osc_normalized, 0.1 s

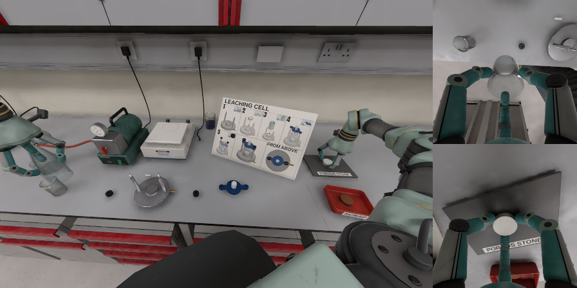R 326 -743 25, 0 0 -100, -96 -28 0, 41, tips 0 -28 146, 25 14 146, -25 14 146. L 582 313 230, 0 0 -100, 11 -99 0, 53, tips 0 36 146, 30 -16 146, -30 -17 146. Base. Head -24 40. Camera 103 -36 552, 70 -31 -65, -41 -91 0

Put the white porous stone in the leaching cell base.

[-0.002, 0.000, 0.024, 0.000, 0.000, 0.000, 0.67, 0.000, 0.015, -0.009, -0.022, -0.008, -0.015, 0.016, -0.008, -0.019, 0.000, 0.000, 0.000, 0.000, 0.000, 0.000, 0.46, 0.000, 0.000, 0.000, 0.000, 0.000, 0.000, 0.000, 0.000, 0.000, 0.000, 0.000, 0.000, 0.000, 0.000]
